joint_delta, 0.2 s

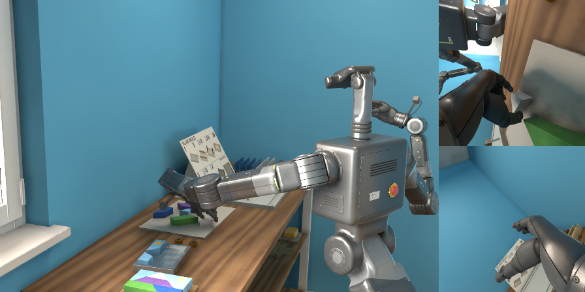R joints -1 43 75 135 -85 63 -106, 284 -400 460, 63 77 8, 73 -62 28, 96, tips 15 -12 123, 21 106 124, 4 106 125, -13 107 122, -28 104 102. L joints 70 33 -68 47 119 -103 -161, 518 210 38, 19 -60 -78, 95 30 0, 30, tips 15 -16 124, 15 -78 125, 7 -43 74, -10 -40 66, -21 -39 60. Torso joints 298. Base. Camera -971 1384 736, 76 -62 -21, -63 -78 2

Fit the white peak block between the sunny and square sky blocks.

L500501500501500501500499t500497500i500502500m500500500r500500500l500500500 B500500500
